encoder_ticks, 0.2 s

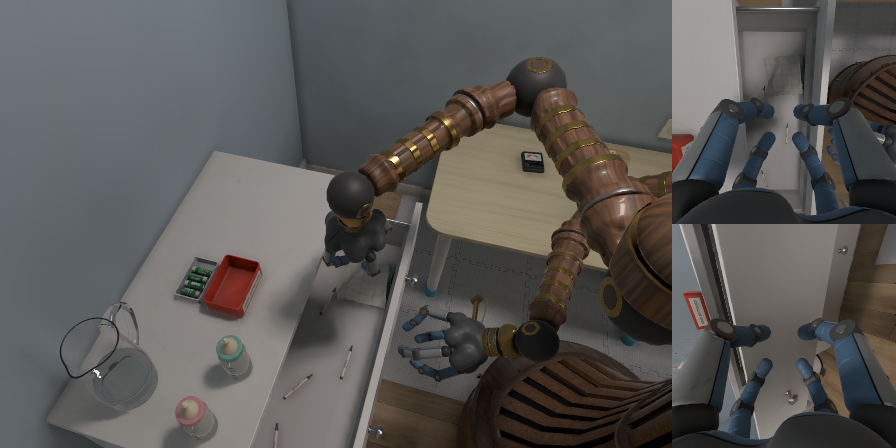R joints -12 42 -102 105 -13 -80 -56, 327 400 123, 58 58 -57, -79 21 -58, 60, tips 0 -40 179, 40 0 179, 0 40 179, -40 0 179. L joints -28 89 98 127 -76 -95 -9, 515 444 298, 18 -17 -97, -1 -98 17, 46, tips 0 33 179, 33 0 179, 0 -33 179, -32 0 179. Torso joints 239. Camera -5 758 1209, 54 -27 -80, -48 -88 -2
1913,2529,883,3245,1905,1139,1416,60,0,-40,179,40,0,179,0,40,179,-40,0,179,1734,3062,3161,3487,1179,965,1945,46,0,33,179,33,0,179,0,-33,179,-32,0,179,239

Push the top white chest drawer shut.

1902,2536,900,3224,1916,1155,1413,61,0,-40,179,40,0,179,0,40,179,-39,0,179,1733,3062,3161,3487,1179,965,1945,46,0,33,179,32,0,179,0,-32,179,-32,0,178,239
